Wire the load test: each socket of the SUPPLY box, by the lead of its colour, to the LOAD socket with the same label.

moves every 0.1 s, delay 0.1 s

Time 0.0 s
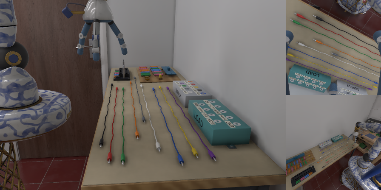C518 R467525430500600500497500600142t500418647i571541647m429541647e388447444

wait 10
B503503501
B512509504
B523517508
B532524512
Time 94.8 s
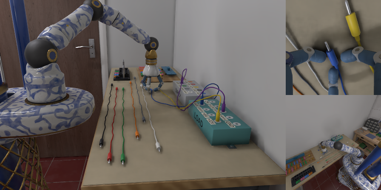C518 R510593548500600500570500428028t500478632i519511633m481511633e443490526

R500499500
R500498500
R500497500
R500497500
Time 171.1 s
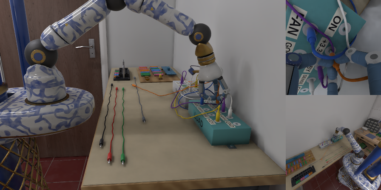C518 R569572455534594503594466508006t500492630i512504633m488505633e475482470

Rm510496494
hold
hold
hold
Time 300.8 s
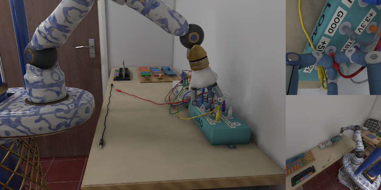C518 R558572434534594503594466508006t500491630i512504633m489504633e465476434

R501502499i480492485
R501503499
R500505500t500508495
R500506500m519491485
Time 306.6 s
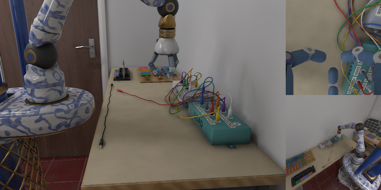C518 R520553472500599511596503472028t500478633i519511633m481511633e447458451

R466505553505509511500
R466508553505509511500
R466511553504509511500
R466513552504509510500
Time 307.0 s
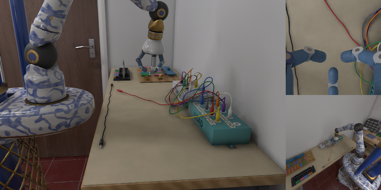C518 R505556495486598517589520460028t500478633i519511633m481511633e446456457

R467515551505509510500e508504508
R467518551505509510500e512506508
R468520550504510510500
R468522550504510510500
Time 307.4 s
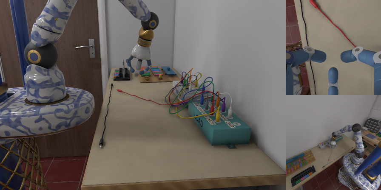C518 R490562517475594525579535450028t500478633i519511633m481511633e449458462

R468525548505509510500
R471529545505509510500
R477531536504509509500
R484531526504507507500
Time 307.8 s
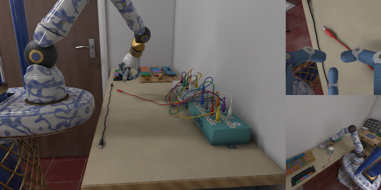C518 R476574537465588534566548442028t500478633i519511633m481511633e457463469

R491527513503505505500
R497522504502504503500
R499513501
hold
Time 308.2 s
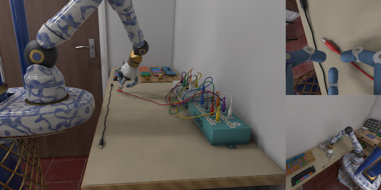C518 R473584542462584539558554439028t500478633i519511633m481511633e465471472

hold
hold
R499501501
R497503504
R494505507
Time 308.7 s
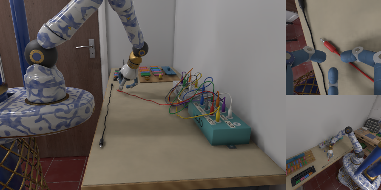C518 R473585542462584539558554439028t500478633i519511633m481511633e466472472

R492507509
R491508509
R492508509501500500500
R495508507
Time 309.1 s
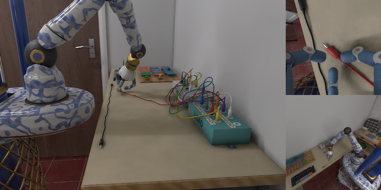C518 R469588545462584539558554439028t500478633i519511633m481511633e467473474

R497507503
R499507501
R499508500
R500506500
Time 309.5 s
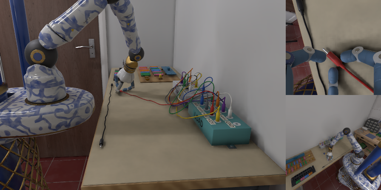C518 R468591547462584540558555440028t500478633i519511633m481511633e469476476

Rt500503500i498500501m503500501
Rt500505500i496500501m504500501
Rt500505500i496500501m505500501
Rt500504500i495500501m505500501
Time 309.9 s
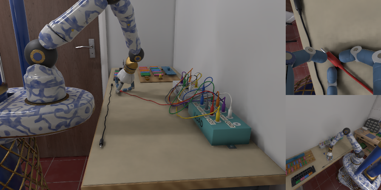C518 R468592547463584540558554440023t500481633i518508632m482508632e469476476

Rt500504500i495500500m505500500
Rt500504500i495499500m505500500
Rt500499500i495499500m505500500
Ri495499500m505499500
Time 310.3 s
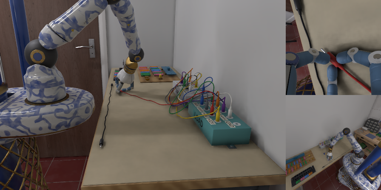C518 R468592547463584540558554440013t500485633i513506632m486506632e469476476

Rt500500499i499501500m501501500
Rt500503499i497500498m503501498
Rt500505498i494499496m506499496
Rt500504498
Ri493498496m507498496
Rt500503499i492498495m508498495
hold
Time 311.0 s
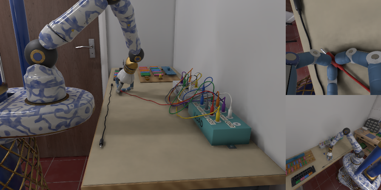C518 R468592547463584540558555440009t500488630i512505632m488504632e470476476

hold
R499499500
R499495500
R500491500
R500486500t500500501m508498495
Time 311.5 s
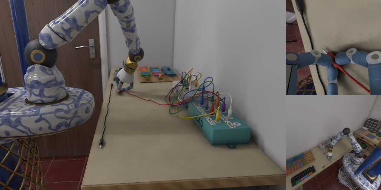C518 R468591547462584540558555440008t500489630i512505632m488505632e469476476

R500479500499498497500i492498495
R502471500497496494500m509498495
R510459499496493490500
R521450498494490486500e463472501
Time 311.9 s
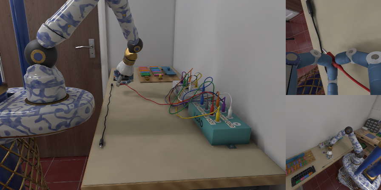C518 R469580547466587536564549441008t500489631i512505632m488505632e462469476

R533451496493489483500
R543458495493489483500
R550466494493489483500
R554471492493489483500m509499494
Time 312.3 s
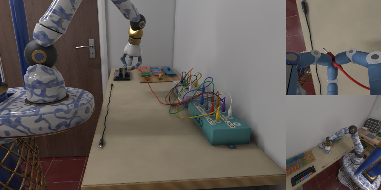C518 R485561545484596524582526449008t500488631i512505632m488505632e449460477

R556476492493489482500
R557481492493489482500i491499495m508499495
R558486493493488482500
R560490492492488482500
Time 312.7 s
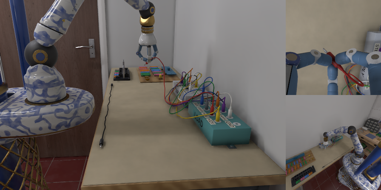C518 R509551542506599514593499462008t500489631i512505632m489505632e450461479

R561496491492489481500
R560502491493489481500
R560507492493488481500
R560512492493488481500
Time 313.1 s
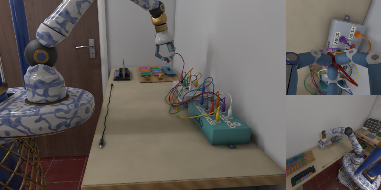C518 R536549538530595507594472480008t500488631i512506632m488505632e456466483

R558520492493488481500e520520507
R553526492493488482500t500500501
R540532494495490484500
R524534497496492487500m509499494
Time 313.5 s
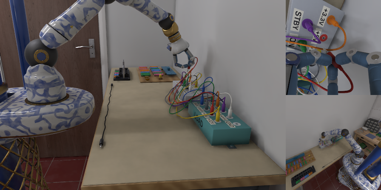C518 R560557535552585505585448499009t500488631i512506632m488505632e465475487

R510531499497495492500
R503525499499497495500t500504498i492496495m508497495
R500515499
hold
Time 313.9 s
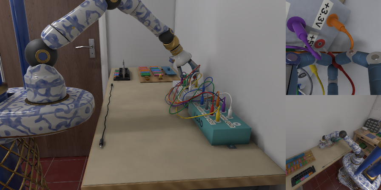C518 R565569535561579506579439506008t500489631i512506632m488505632e467480492

hold
Ri491496495m509497495
hold
hold
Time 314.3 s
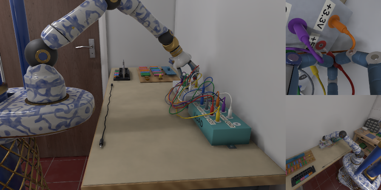C518 R565569535561579506579438506007t500491629i512505633m488505633e467480492

R499503500m509497494
R499506499
R499506499
R500504500
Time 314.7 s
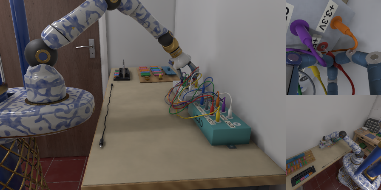C518 R564571534561579506579439506007t500491630i512505633m488505633e467480493

R500503500
R500503500
hold
R500501500
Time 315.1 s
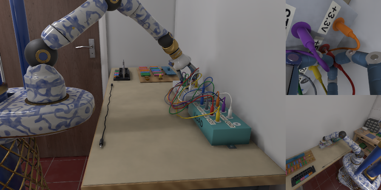C518 R564572534561579506579438506007t500491630i512505633m488505633e467481493

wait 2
R499500500499500505500
R499500501498500511500
R499500500499500514500
R499499500499500515500
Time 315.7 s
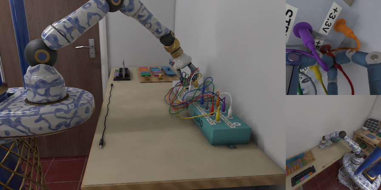C518 R564572534555583505583445507006t500491630i512505633m488505633e470483491

R498499501499500514500t500501500m510497494
R498500501499500513500
R499500500500500508500
R500500500500500503500i490497494
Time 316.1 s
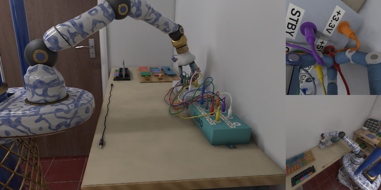C518 R563572535537593503593463508006t500492630i512505633m488504633e476490487

hold
Rt500502499
hold
hold
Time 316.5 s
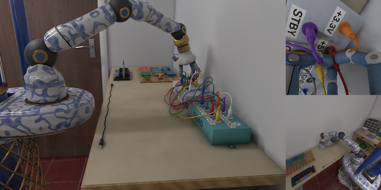C518 R563572535534594503594466508006t500492630i512505633m488504633e477492487

hold
Ri490496494
hold
hold
R500499500
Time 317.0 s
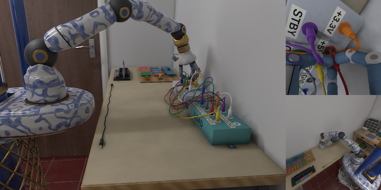C518 R563572535534594503594465508006t500492630i511505633m488505633e477492487

R500497500
R500495500
R500494500499499500500
R500491500499493500500
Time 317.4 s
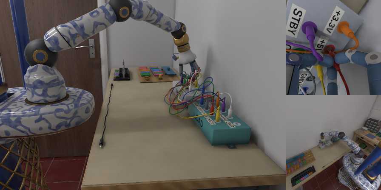C518 R563571535534594503594465508006t500492630i511505633m488505633e477491487

R500488500500488500500
R500487498500485500500
R500489499500484500500
R500491499500484500500
